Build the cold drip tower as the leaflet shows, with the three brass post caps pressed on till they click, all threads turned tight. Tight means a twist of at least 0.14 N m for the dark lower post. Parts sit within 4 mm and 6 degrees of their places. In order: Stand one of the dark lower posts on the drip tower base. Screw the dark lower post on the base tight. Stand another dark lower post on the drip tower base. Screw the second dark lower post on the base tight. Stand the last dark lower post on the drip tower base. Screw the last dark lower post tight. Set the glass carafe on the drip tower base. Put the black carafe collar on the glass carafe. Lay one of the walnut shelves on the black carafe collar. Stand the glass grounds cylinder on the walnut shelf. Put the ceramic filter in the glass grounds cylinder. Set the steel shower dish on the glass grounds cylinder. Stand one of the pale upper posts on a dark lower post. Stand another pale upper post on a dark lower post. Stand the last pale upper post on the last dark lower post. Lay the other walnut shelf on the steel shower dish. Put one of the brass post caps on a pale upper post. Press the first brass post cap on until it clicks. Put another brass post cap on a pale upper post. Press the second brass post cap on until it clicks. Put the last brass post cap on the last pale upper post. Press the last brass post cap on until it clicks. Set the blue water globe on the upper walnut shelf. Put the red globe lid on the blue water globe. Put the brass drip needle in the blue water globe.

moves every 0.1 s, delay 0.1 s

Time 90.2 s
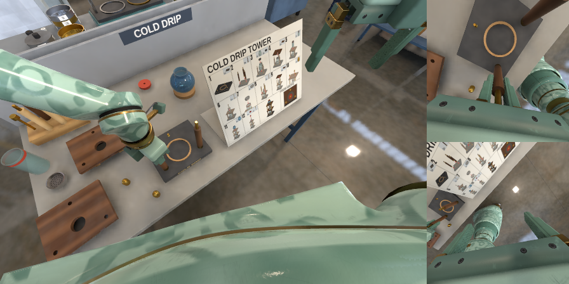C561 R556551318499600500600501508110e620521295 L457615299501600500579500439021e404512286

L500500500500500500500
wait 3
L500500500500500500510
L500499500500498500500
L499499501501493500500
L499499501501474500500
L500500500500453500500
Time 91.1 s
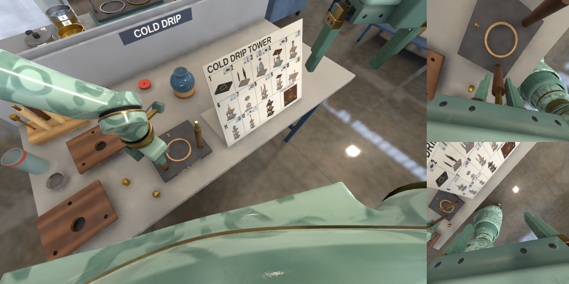C561 R556551318499600500600501508110e620521295 L457615300501600501585500447031e403513286

L500500499500444500500
L500500499500442500500
L500500499500442500500
L500499500500441500500
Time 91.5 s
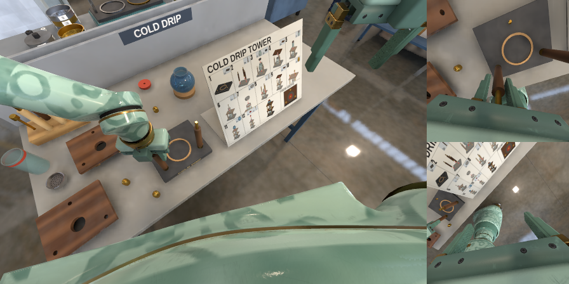C561 R556551318499600500600501508110e620521295 L457615300500600501596500527031e399519285

L500499499500441500500
L500500499501442500500
L500500499501442500500
L500500499500442499500
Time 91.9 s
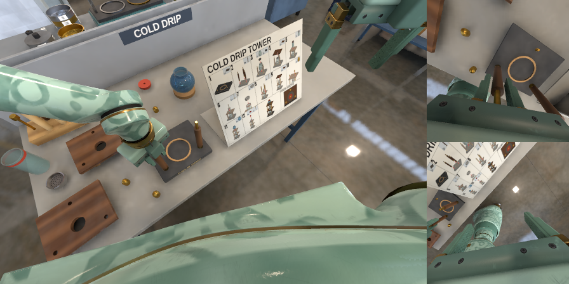C561 R556551318499600500600501508110e620521295 L457615299499600501542500591031e395525284

L500500499500442499500
L500500500500442500500
L500500499500442500500
L500500499500442500500
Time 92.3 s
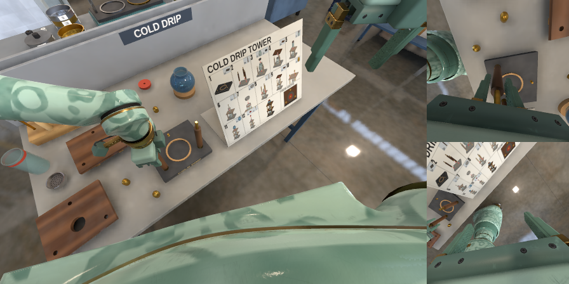C561 R556551318499600500600501508110e620521295 L457615299500600500457500590031e392533282

L500500499500442500500e495514496
L500500500501442500500
L501499500500441501500
L501500499500441500500
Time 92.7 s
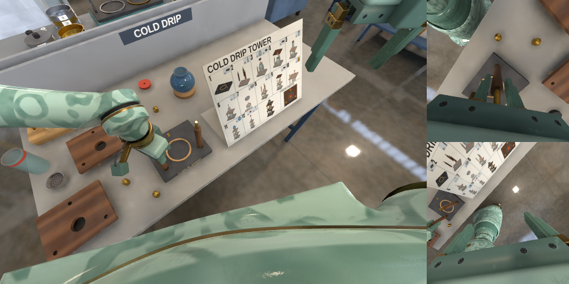C561 R556551318499600500600501508110e620521295 L457615299500600500403500525031e390540280

L501500499500442500500
L500500499500442500500
L500500500500442500500
L500500500500442500500
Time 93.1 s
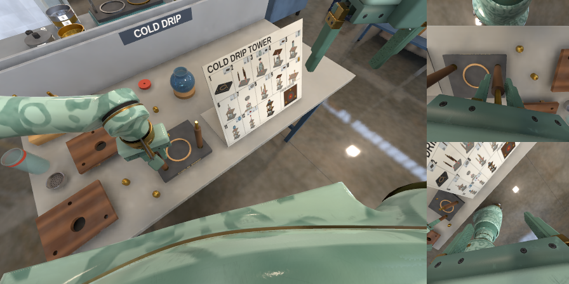C561 R556551318499600500600501508110e620521295 L457615299501600500419501442031e388548277

L500500500500442500500
L500500500500442500500
L500500500500442500500
L500500500500445500481
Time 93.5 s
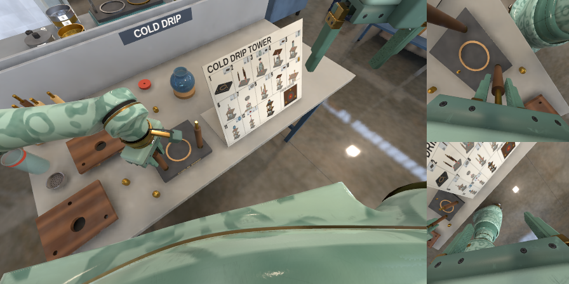C561 R556551318499600500600501508110e620521295 L457615299501600500492500400031e388557274

L500500499500464500500
L500500500500489501500
L500500500500521500500e500489505
L500500500500546500500
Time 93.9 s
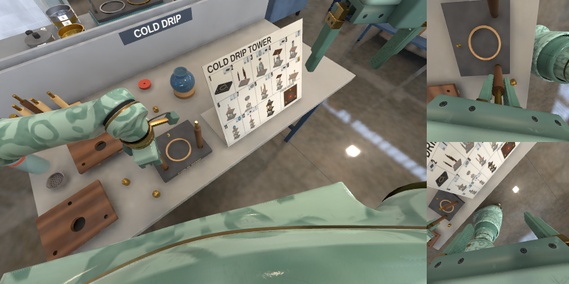C561 R556551318499600500600501508110e620521295 L457615299501600501530500405021e388558274

L500500500500557500500
L500500500500559501500
L500500500501559501500
L500500500501559500500
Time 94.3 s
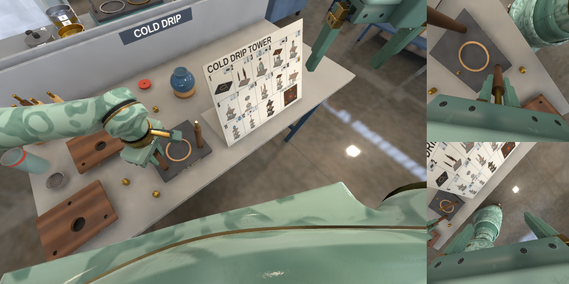C561 R556551318500600500600500508110e620521295 L457615299501600500449500414021e388550277

L500500500501559500500
L500500499501559500500
L500499500501559500500
L499499500501559500500
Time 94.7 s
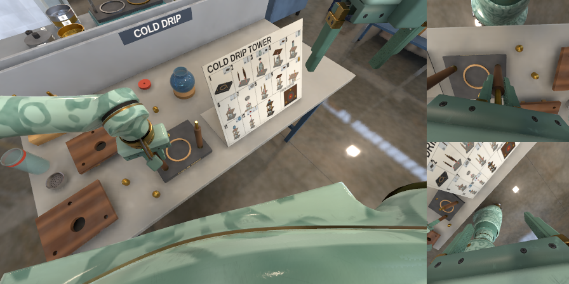C561 R556551318500600500600500508110e620521295 L457615299501600499401501485021e389542279

L499499500501559500500e506478506
L499499500501559500500
L499499500501558500500
L499499500501558500500
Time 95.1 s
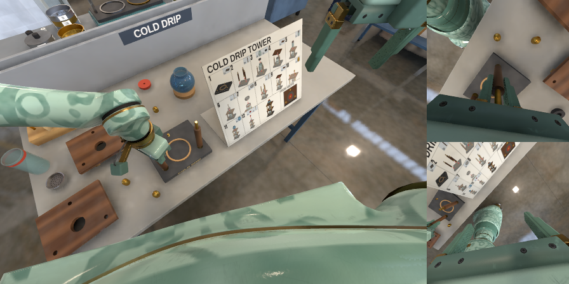C561 R556551318499600500600501508110e620521295 L457615299500600500425500567021e392533282

L499499500501559500500
L499499500501559500500
L499499501501559500500
L499499501500559500500
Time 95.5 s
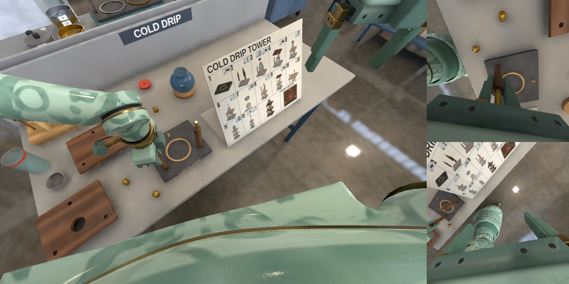C561 R556551318499600500600501508110e620521295 L457615299500600500504500600021e395527284

L499499501501559500500
L499499501501559500500
L499499501501559500500
L499499501501559500500
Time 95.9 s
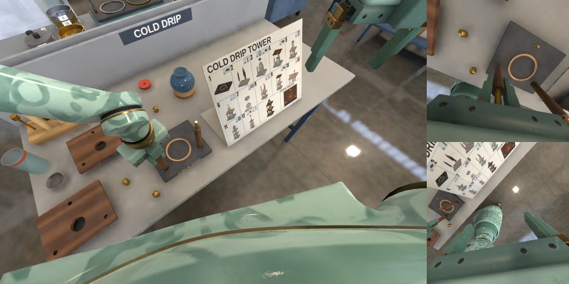C561 R556551318499600500600501508110e620521295 L457615299500600501579499561021e398520285

L499499501501558500500
L499499501501558501500
L499499501501559500500
L499499502501555500500
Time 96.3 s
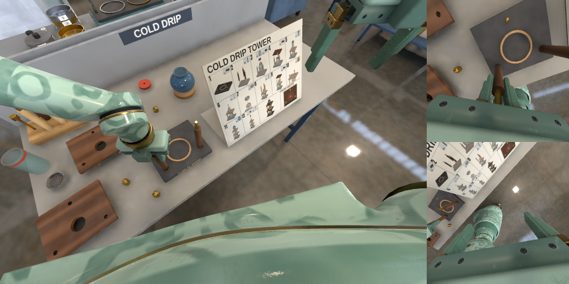C561 R556551318499600500600501508110e620521295 L457615299501600501598499478021e402514286

L500499502501535500500
hold
L500499501501502500500
hold
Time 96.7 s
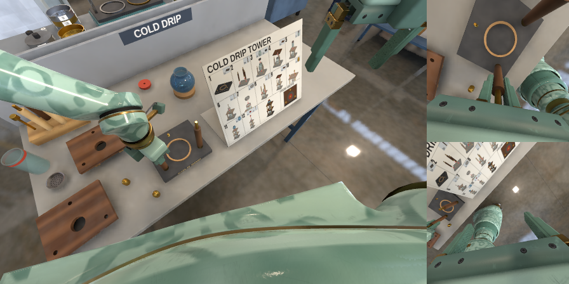C561 R556551318499600500600501508110e620521295 L457615299501600500580499440021e404512286

L500499501501499500510
L500499501501498500500
L500499501501494500500
L500499500500474500500
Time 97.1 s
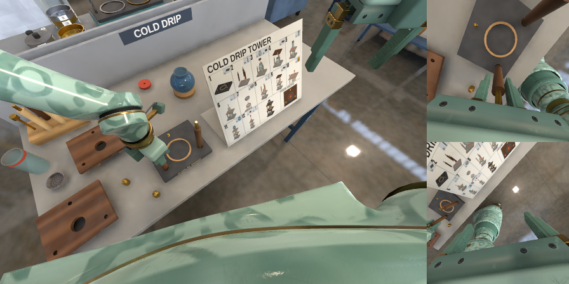C561 R556551318499600500600501508110e620521295 L457615299501600501581500441031e404512286

L500500500500453500500
L500500500500443500500e493510499
L500500500500441500500
L500500499500441500500
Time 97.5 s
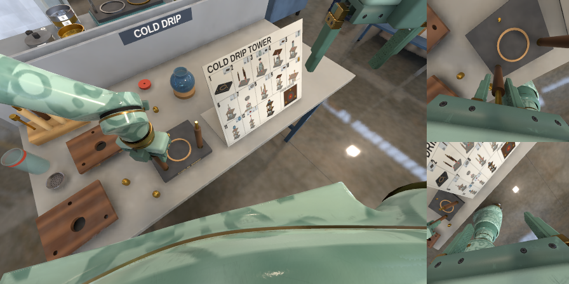C561 R556551318499600500600501508110e620521295 L457615300500600501600500506031e401517286

L500500499501441500500
L500500499501441500500
L500499499500441499500
L499499499500441499500
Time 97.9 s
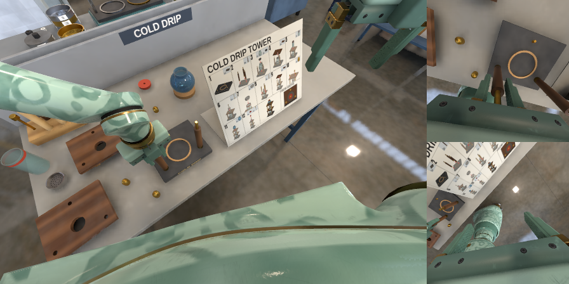C561 R556551318499600500600501508110e620521295 L457615299499600501559499581031e396523284

L499500499500441500500
L500500499500441500500
L501500500500441500500
L501500500500441500500
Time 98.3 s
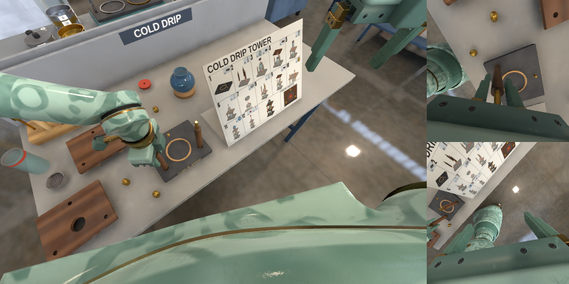C561 R556551318499600500600501508110e620521295 L456615299500600500475500597031e393531283

L500500499500441500500
L500500499501442500500
L500500499501442500500
L500500500500441500500e497514496
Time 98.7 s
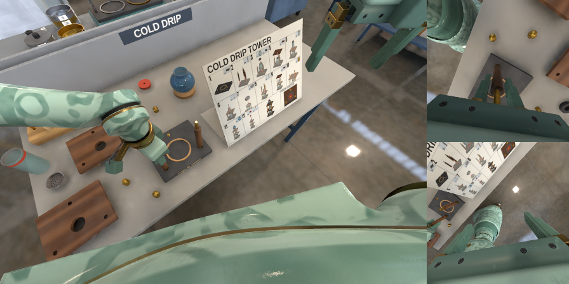C561 R556551318499600500600501508110e620521295 L457615299500600500409500542031e390539280

L501500500500441500500
L501499500500441500500
L501499499500441500500
L500500499500441500500
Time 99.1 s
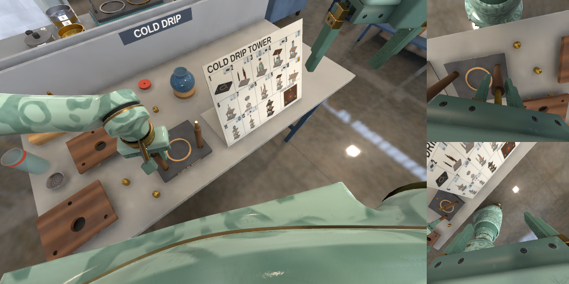C561 R556551318499600500600501508110e620521295 L457615299501600500410501457031e389546278

L500500500500442500500
L500500500500442500500
L500500500500445500481
L500500500500464500500
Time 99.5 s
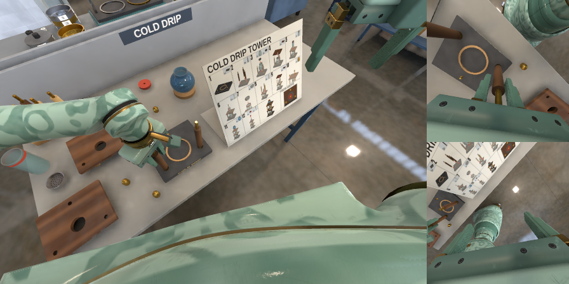C561 R556551318499600500600501508110e620521295 L457615299501600500475501403030e388554275

L500500500500488500500
L500500500500519500500
L500500500500543500500
L500500500500553500500
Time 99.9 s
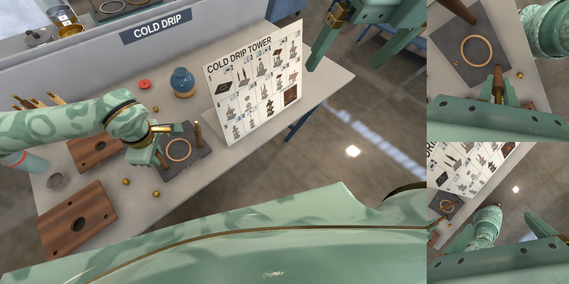C561 R556551318499600500600501508110e620521295 L457615299501600500476500403021e388553276

L500500500501555501500
L500500500501555501500
L500500500500555500500
L500500500500555500500e503479507
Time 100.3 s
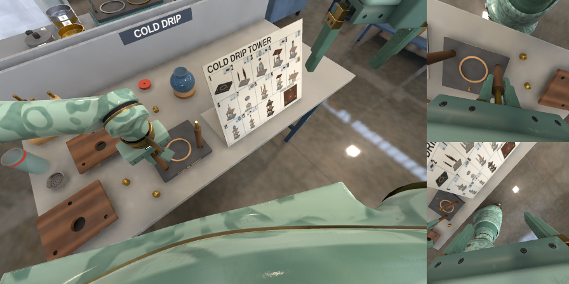C561 R556551318500600500600500508110e620521295 L457615299501600500413501451021e389545278

L499500499501555500500
L499500500501554500500
L499500500501554500500
L499500500501555500500
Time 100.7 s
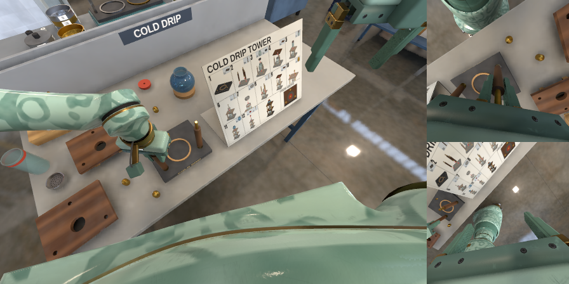C561 R556551318499600500600501508110e620521295 L457615299500600500405501530021e390537281

L499500500501555500500
L499500500501555500500
L499500500501555500500
L499500500501555500500
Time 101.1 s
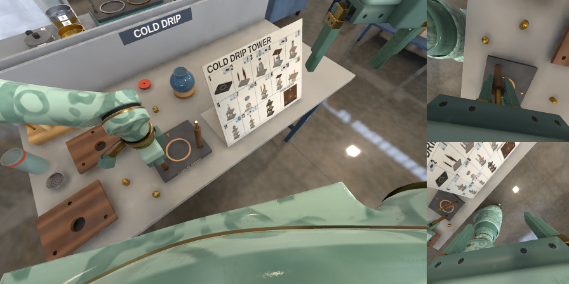C561 R556551318499600500600501508110e620521295 L457615299500600500458500591021e393530283

L499500500500554500500
L499500501500554500500
L499500501501555500500e510482504
L499500501501555500500
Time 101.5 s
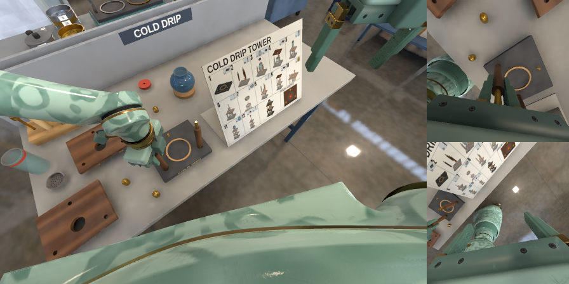C561 R556551318499600500600501508110e620521295 L457615299500600500537500593021e396524285

L499500501501553501500
L499500501501544501500
L499499501501534501500
L499499501501529500500
